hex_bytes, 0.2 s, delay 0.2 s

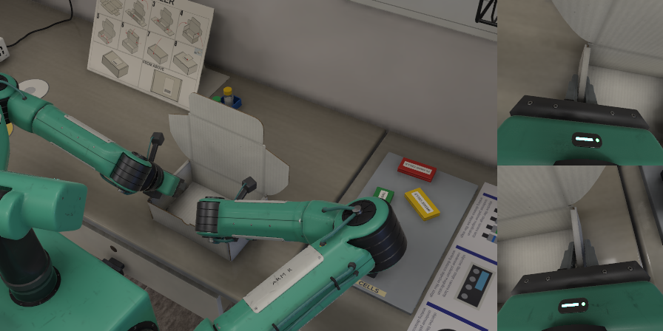R -53 1140 915, 35 77 54, 83 0 -55, 18. L -239 1142 1048, 36 78 52, 83 -1 -56, 10. Base. Camera 1177, -4 72 69, 100 5 0

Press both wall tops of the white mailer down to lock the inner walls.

7FE8017FA800800800D63800800800800800800DD6800800800
